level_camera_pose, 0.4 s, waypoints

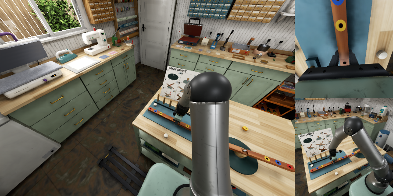R 233 693 396, 0 100 0, -52 0 -86, 30. Base. Camera 727, 0 73 68, 100 0 0
R558673349500600500448500414030 B500500500

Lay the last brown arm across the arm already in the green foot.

R565658346500600500470500405000
